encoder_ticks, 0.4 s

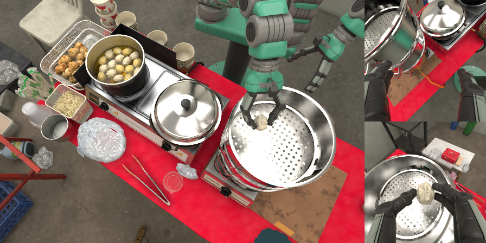R joints 1 18 -14 -4 15 32 99, 771 169 518, 58 32 -75, 47 -88 -1, 29, tips 0 -24 146, 12 21 147, -12 23 147. L joints 14 -3 15 27 -3 19 16, 497 258 413, 48 -34 -81, -80 -54 -25, 126, tips 0 75 145, 12 -74 147, -12 -74 147. Camera 1058 78 1135, -31 -17 -94, -40 92 -4
2054,2257,1884,1999,2221,2410,3180,29,0,-24,146,12,21,147,-12,23,147,2206,2010,2216,2358,2019,2266,2229,126,0,75,145,12,-74,147,-12,-74,147

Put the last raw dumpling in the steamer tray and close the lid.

1955,2265,1909,2000,2195,2405,3145,14,0,-22,146,12,20,147,-12,19,146,2206,2010,2217,2358,2019,2266,2228,126,0,75,145,12,-74,147,-12,-74,147
